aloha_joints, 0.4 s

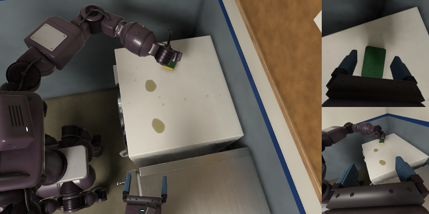R joints 51 49 17 126 -74 74 -14, 567 -202 1165, 24 94 -22, 97 -25 -2, 94. L joints 87 69 -66 91 47 -91 -77, 781 392 922, 34 54 -77, 86 -52 1, 85. Torso joints 143. Camera 593 -241 1843, 8 36 -93, 98 -19 2
[1.515, 1.205, -1.150, 1.589, 0.823, -1.581, -1.338, 0.90, 0.891, 0.849, 0.288, 2.204, -1.298, 1.283, -0.250, 1.00, 0.143]

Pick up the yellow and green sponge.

[1.472, 1.172, -1.165, 1.552, 0.785, -1.534, -1.319, 0.87, 0.890, 0.849, 0.288, 2.204, -1.298, 1.283, -0.251, 1.00, 0.143]
